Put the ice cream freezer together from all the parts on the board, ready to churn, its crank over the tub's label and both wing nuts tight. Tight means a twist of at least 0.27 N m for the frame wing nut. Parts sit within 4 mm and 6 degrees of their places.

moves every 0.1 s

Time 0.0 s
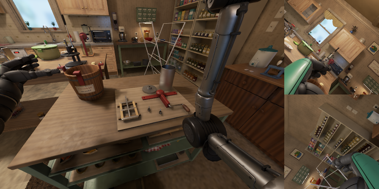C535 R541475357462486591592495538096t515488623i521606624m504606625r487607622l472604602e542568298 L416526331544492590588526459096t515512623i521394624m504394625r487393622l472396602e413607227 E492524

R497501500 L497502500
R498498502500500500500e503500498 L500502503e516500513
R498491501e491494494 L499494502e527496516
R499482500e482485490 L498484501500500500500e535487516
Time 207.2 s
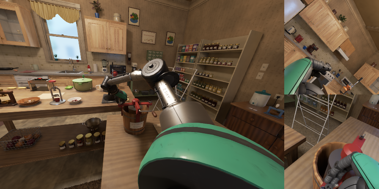C520 R464580419481593531585500553015t517530624i523558625m506561625r490543556l478542551e516515341 L360536236456491589586526545096t515512623i521394624m504394625r487393622l472396602e454615195 E440518

R497489504492450491500t499497500i500505500m500505500r500499501l500500501
R495494505491446486500t499491500i500511501m500510500r500498504l500498504
R493499504492445483500t499487500i500516501m500514500l500499503
R493502503496445483500t499490500i501513500m500511500r500499506l500499504
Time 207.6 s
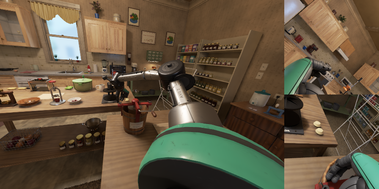C520 R463577419485599505527499596034t515522625i523570626m506571625r490541559l478541554e529516343 L360535236456491589586526545096t515512623i521394624m504394625r487393622l472396602e453615195 E440518

R493501502500445485500l500500503
R496501501502446490500r500500504l501498504
R497501500502447494500i500501500m500501500r500500502
R499501500505448494500r500500502l501499503
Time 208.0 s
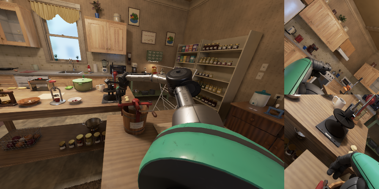C520 R462577418502600500452500588046t515516624i524577625m506577625r490541564l478539558e538523344 L360535236456491589586526545096t515512623i521394624m504394625r487393622l472396602e454615195 E440518

R498501499508448492500
R498502498512447492500r500499501
R498503498516446492500r500499501
R501505499517447495500
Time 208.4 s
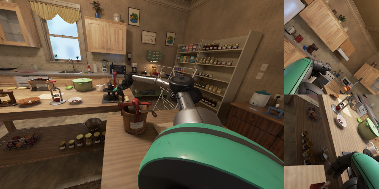C520 R462577418507598520405500531046t515516624i524577625m506577625r490540566l479539560e541529346 L360536236456491589586526545096t515512623i521394624m504394625r487393622l472396602e454615195 E440518

R502508499516449499500
R503511501512455501500
R502514502507465501500
R500513502502477501500
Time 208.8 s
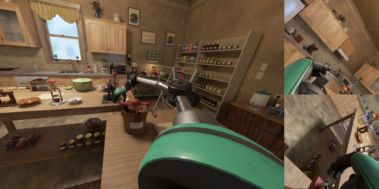C520 R462580418489593536405500469046t515516624i524577625m507577625r490540566l479539560e540534347 L360535236456491589586526545096t515512623i521394624m504394625r487393622l472396602e453615195 E440518

hold
R498504501500497500500
hold
hold
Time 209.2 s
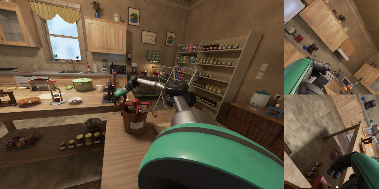C520 R462582418485592535408500460046t515516624i524577625m507577625r490540566l479539560e538535347 L360535236456491589586526545096t515512623i521394624m504394625r487393622l472396602e454615195 E440518

R499501502t500506500i500495500m500494500
Rt500512500i500489500m500489500
Rt500512500i500489500m500488500
R498501502499503499500t500511500i500489500m500488500
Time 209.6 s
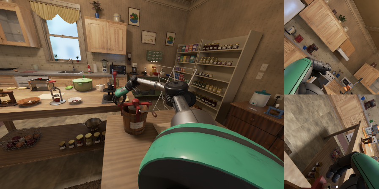C520 R462582418485592535408500460027t515526625i524567625m507567625r490540566l479539560e538535347 L360535236456491589586526545096t515512623i521394624m504394625r487393622l472396602e454615195 E440518

R497501502497519499500t500501500i500499500m500499500
R495502501494536499500t501505499i499498500m500498499r500501498l500500498
R495502501490547500500t501508497i499498499m499497498r500500497l501500497
R495501503485551502500t501508498r500500497
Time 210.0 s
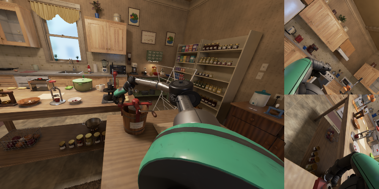C520 R462582418500595530400500502020t515529624i523563625m507565625r490540564l479539558e542533346 L360535236456491589586526545096t515512623i521394624m504394625r487393622l472396602e453615195 E440518

R496500505482553505500t501508498i500497499m500494498r500500497l501501497e497479496
R497500505482554508500r500500497e494477496
R498500505487553508500r500500497l500500498e495477494
R498501504492551507500r500500497l500500498e492477494
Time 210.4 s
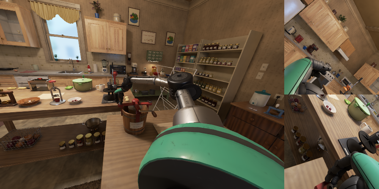C520 R462582419504600504429500570016t514531624i523560624m507562624r490540561l479540555e539525345 L360535236456491589586526545096t515512623i521394624m504394625r487393622l472396602e453615195 E440518

R499501503495550506500t502507498l500500498e487473492
R500502503497551507500r500501497l500501498
R501502502498553508500l500501498
R502501501500555513500
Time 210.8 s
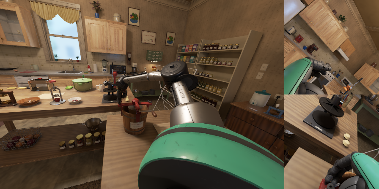C520 R462582419493600500493500600014t514532624i523560624m507562624r490541557l479541552e531515342 L360535236456491589586526545096t515512623i521394624m504394625r487393622l472396602e453615195 E440518

R503502500502555516500t502506499r499501499l500501499
R504502499506555517500m499497499l500501499
R503503498508555514500r500501499
R502503498508556509500i500499500m499496499r500502499e467508501
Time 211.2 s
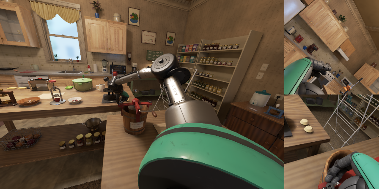C520 R463582419476595520565500576014t516532624i523560624m506562624r490542556l478542551e520511340 L360535236456491589586526545096t515512623i521394624m504394625r487393622l472396602e453615195 E440518

R501503498506552505500e464519504
R501503499502533502500t499506498
R500503500500513500500
hold
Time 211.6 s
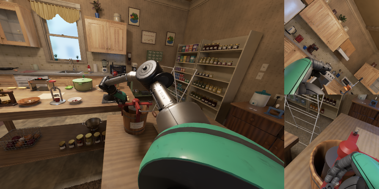C520 R464582419486593535593500536014t516531624i523559624m506561624r490543556l478542551e509518341 L360536236456491589586525545096t515512623i521394624m504394625r487393622l472396602e454615195 E440518

R501502500
R501502500500499500500t499506499m500498500
R501502499500497500500t500502500m500499500
R501501499499493500500t500499500i500501500m500501500
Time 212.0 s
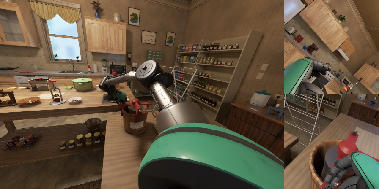C520 R464582419486592535593500537015t517531624i523559624m506561625r490543556l478542551e509517341 L360536236456491589586526545096t515512623i521394624m504394625r487393622l472396602e454615195 E440518

R501497500499484499500i500502500m500502500
R500492502498473498500t499499499i500503500m500503499
R499489503494459495500t499499499i500503500
R497490504491449491500t499494500i500507501m500507501r500499502l500499501
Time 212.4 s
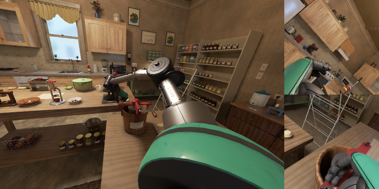C520 R464579419478594525574499567019t516529624i523562624m506564624r490543556l478542551e521514342 L360535236456491589586526545096t515512623i521394624m504394625r487393622l472396602e454615195 E440518

R495495504491446487500t499488500i500513501m500512501r500498504l500498504
R493499504493446484500i501512501m500512501r500497505l500499503
R493501503497445483500t499493500i501508500r500499506l501499505
R494501502500445485500i500504500l501499504
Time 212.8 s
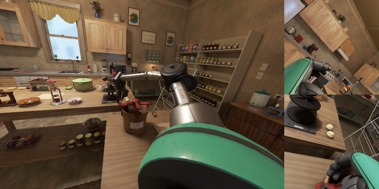C520 R463577419491600500506500600043t515518624i524575625m506576625r490540561l478540555e532517343 L360536236456491589586526545096t515512623i521394624m504394625r487393622l472396602e453615195 E440518

R496501501502447490500i500502500r500500504l501499504
R497501500503449495500
R498501499505449495500r500500502l500500502
R498501499508448493500r500500501l500500501
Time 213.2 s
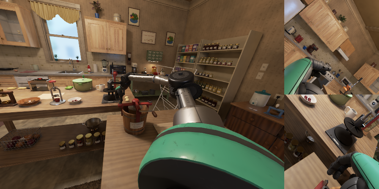C520 R462577418503600503436500577046t515516624i524577625m506577625r490540565l479539559e540525345 L360535236456491589586526545096t515512623i521394624m504394625r487393622l472396602e453615195 E440518

R497502499512447492500
R498503498516447492500
R501504498518448495500
R503507499516449499500
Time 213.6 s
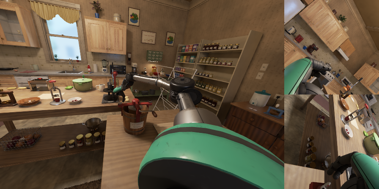C520 R462577418504596527401500513046t515516624i524577625m506577625r490540566l479539560e542531346 L360536236456491589586526545096t515512623i521394624m504394625r487393622l472396602e454615195 E440518

R503511501511455501500
R501514502506464501500
R499513502503477501500
R498508501501489500500
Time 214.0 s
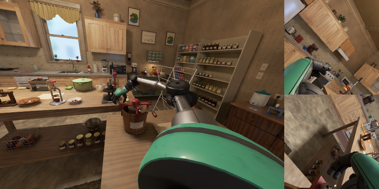C520 R463582418486593535407500462046t515516624i524577625m506577625r490540566l479539560e538534347 L360535236456491589586526545096t515512623i521394624m504394625r487393622l472396602e453615195 E440518

R499503501500497500500
hold
hold
hold
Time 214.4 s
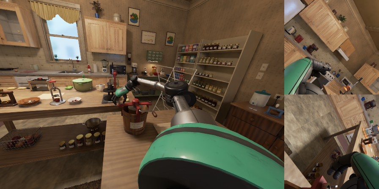C520 R463582418485593535408500460046t515516624i524577625m506577625r490540566l479539560e538534347 L360535236456491589586526545096t515512623i521394624m504394625r487393622l472396602e453615195 E440518

R498503502t500502500i500498500m500498500
R497503502t500508500i500492500m500492500
Rt500512500i500488500m500488500
R498501501499503499500t500511500i500488500m500488500
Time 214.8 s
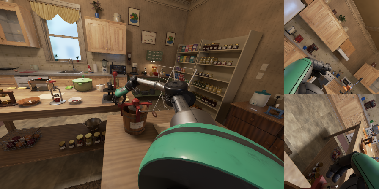C520 R462582418485593535408500460027t515525624i524568625m506568625r490540566l479539560e537534347 L360536236456491589586526545096t515512623i521394624m504394625r487393622l472396602e454615195 E440518

R497502501497519499500t500510500i500489500m500489500
R496502502494536499500t500508500i500495500m500495500
R495501502490547500500t501499500i499500500m500499500
R495502503485551501500t502503498i499500499m500497498r500500499l500500499
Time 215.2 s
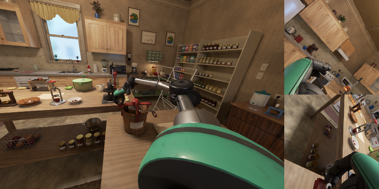C520 R462582418502596527401499511020t514528625i523561625m506564626r490540566l479539560e542532346 L360535236456491589586526545096t515512623i521394624m504394625r487393622l472396602e453615195 E440518

R495502505482553504500t502507498i499498499m500495497r500500497l501500497e497479495
R497502506483555508500t502508498
R498501505487553509500i500498500r500500497l501501497
R499501504492551507500t502508498m499497499r500500497l501501497
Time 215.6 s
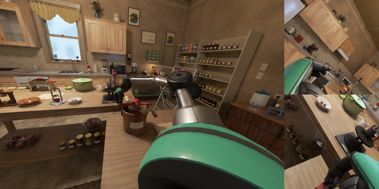C520 R462582419502600502435500576016t514530624i523559625m507561624r490540562l479540556e539525345 L360535236456491589586526545096t515512623i521394624m504394625r487393622l472396602e453615195 E440518

R499501503495550506500i500499500m499497500
R499501503497551506500i500499500r500500497l500500498
R500502502498553508500l500500498
R502502502500555513500t502507499i500499500m500496499r500501497l500500498e477477490
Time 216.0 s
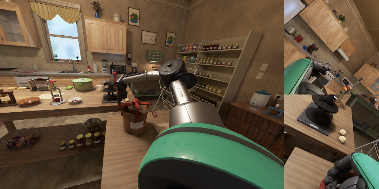C520 R462582419491600500502500600013t514531623i523558625m506561625r490540559l479540553e530515342 L360535236456491589586526545096t515512623i521394624m504394625r487393622l472396602e454615195 E440518

R503502500503555516500i500499500l500501498
R503502499506555517500i500499500r500501498
R502503498508555515500i500498500m500495499r499501498e479499498
R501503498508556509500t501507498l500501499e472513503
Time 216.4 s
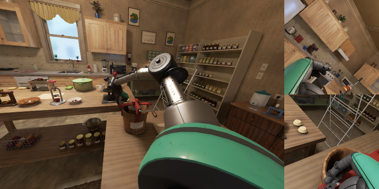C520 R463582419476594524572500570012t515532624i523557625m506560625r490542556l479541551e520511340 L360535236456491589586526545096t515512623i521394624m504394625r487393622l472396602e454615195 E440518

R500504498505552505500e466522505
R499504498502533502500e476514502
R499504499500513500500e493505501
R500504500499503500500
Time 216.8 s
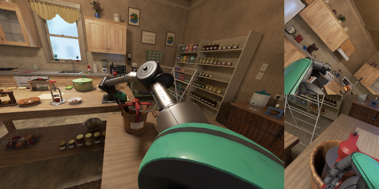C520 R463582419486592536593500537012t515531624i523556625m507560625r490542556l478542551e509518341 L360536236456491589586526545096t515512623i521394624m504394625r487393622l472396602e454616195 E440518

R500504500
hold
Rt501506499m500498500r500501500
R500504498499498500500t500502500m500499500
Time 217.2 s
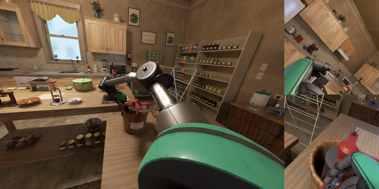C520 R463582419486592536593500536012t515531624i523556625m507559625r490542556l478542551e509519341 L360536236456491589586526545096t515512623i521394624m504394625r487393622l472396602e454616195 E440518

R501503497499494500500t500499500i500501500m500501500r500499500
R501499498498484499500t499498500i500502500m500501500r500499500
R500495500497473498500t499498500i500502500m500503500
R499490502494460495500t499498500i500502500m500503500
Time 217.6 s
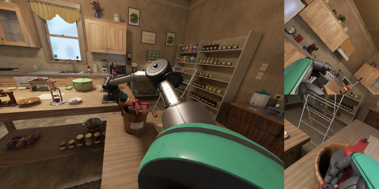C520 R464580418479594528579500561017t515528624i523558625m507562625r490541556l478542551e517516342 L360536236456491589586526545096t515512623i521394624m504394625r487393622l472396602e454616195 E440518

R497490503491450491500t500494500i500509500m500507500r500499502l500499501
R495495504491446485500t500489500i500515500m500512500r500501504l501497503
R494500505493446482500t500489500i500516501m499513500r500500505l501498505
R493501503497446482500t500493500r500499503
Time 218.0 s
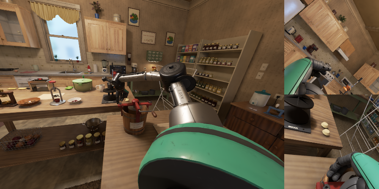C520 R462578419489599502515499599042t515518625i523574626m506575625r490541561l479539555e530517343 L360536236456491589586526545096t515512623i521394624m504394625r487393622l472396602e453616195 E440518

R494501502500446485500r500498504l500500502
R495501500502446490500l500500502
R498501500502447494500r500500502
R499501500505448494500r500500502l500500502
